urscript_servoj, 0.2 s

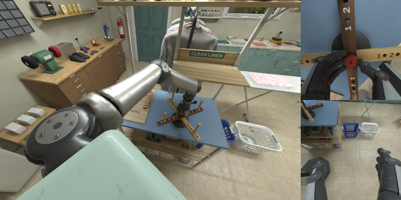R joints 72 135 -85 118 -38 31 146, 308 -574 1181, 63 27 -73, 49 -86 11, 126, tips 0 -75 145, 23 74 147, 0 74 147, -23 74 147. L joints 92 12 -134 57 -52 23 -164, 655 190 939, 0 1 -100, -60 -80 -1, 28, tips 0 24 145, 23 -18 146, 0 -22 147, -23 -19 146. Torso joints 885. Base. Head 42 46. Camera 114 51 1614, 52 47 -72, 67 -74 0
servoj([1.2530, 2.3499, -1.4830, 2.0621, -0.6663, 0.5347, 2.5479]) # right
rq_move(0) # right
set_thumb([0.000, -0.075, 0.145]) # right
set_index([0.023, 0.074, 0.147]) # right
set_middle([0.000, 0.074, 0.147]) # right
set_ring([-0.023, 0.074, 0.147]) # right
servoj([1.6052, 0.2121, -2.3454, 1.0008, -0.9065, 0.4056, -2.8595]) # left
rq_move(198) # left
set_thumb([0.000, 0.024, 0.145]) # left
set_index([0.023, -0.018, 0.146]) # left
set_middle([0.000, -0.022, 0.147]) # left
set_ring([-0.023, -0.019, 0.146]) # left
set_torso([0.885])
set_base([0.000, 0.000, 0.0000])
set_head([0.7334, 0.7994])

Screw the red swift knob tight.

servoj([1.6046, 0.2149, -2.3434, 1.0010, -0.9085, 0.4029, -2.8538]) # left
rq_move(195) # left
set_thumb([0.000, 0.025, 0.145]) # left
set_index([0.023, -0.019, 0.146]) # left
set_middle([0.000, -0.023, 0.147]) # left
set_ring([-0.023, -0.019, 0.145]) # left
set_base([0.000, 0.000, -0.0002])
set_head([0.7323, 0.7995])
